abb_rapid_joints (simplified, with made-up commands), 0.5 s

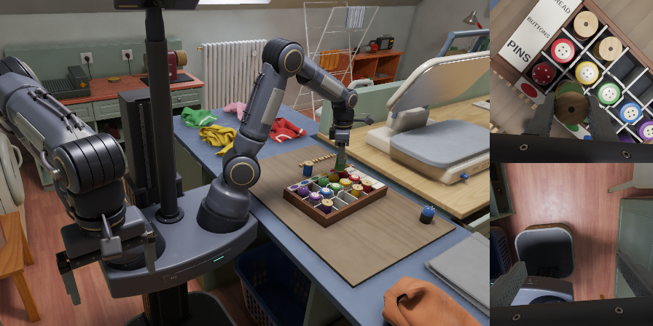R joints 6 1 17 97 -20 86 13, 370 -247 1136, 0 0 -100, 0 -100 0, 110. L joints 59 1 -28 99 7 55 -50, 98 614 1004, 10 9 -99, 66 -75 0, 37. Torso joints 514. Base. Camera 813 -304 1598, -71 49 -50, 55 84 4
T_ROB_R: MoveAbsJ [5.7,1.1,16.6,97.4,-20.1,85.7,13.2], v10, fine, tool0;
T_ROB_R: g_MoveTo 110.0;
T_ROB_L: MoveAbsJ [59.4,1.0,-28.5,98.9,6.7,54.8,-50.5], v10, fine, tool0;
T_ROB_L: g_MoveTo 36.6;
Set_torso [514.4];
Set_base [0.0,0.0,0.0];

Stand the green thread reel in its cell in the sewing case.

T_ROB_L: MoveAbsJ [50.2,-1.5,-19.6,106.4,-3.4,49.6,-35.1], v300, fine, tool0;
T_ROB_L: g_MoveTo 30.3;
Set_base [0.1,-0.1,0.0];
